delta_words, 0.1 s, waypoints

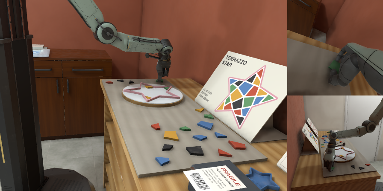R 129 389 1383, 0 100 0, 15 0 99, 20, tips 23 28 129, 23 83 131, 8 52 83, -13 49 74. Base. Camera 409, 2 34 94, 100 -7 0

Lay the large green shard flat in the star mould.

R up 20 tipaway 0 close 15t501504499i501495498m500500496r500501497
